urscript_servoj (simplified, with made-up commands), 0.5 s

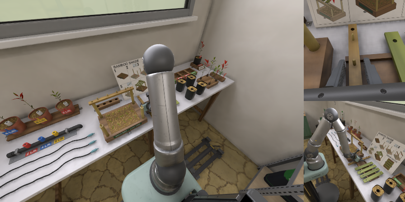R joints 18 30 -8 140 149 45 11, 510 -135 25, 79 0 -61, 0 -100 0, 36. Torso joints 470. Base. Camera 0 108 661, 58 -36 -73, -53 -85 0
servoj([0.3069, 0.5272, -0.1325, 2.4410, 2.6026, 0.7826, 0.1841])
rq_move(172)
set_torso([0.470])
set_base([0.000, 0.000, 0.0000])

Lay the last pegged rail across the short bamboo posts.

servoj([0.3073, 0.5210, -0.1321, 2.4418, 2.5999, 0.7777, 0.1870])
rq_move(228)
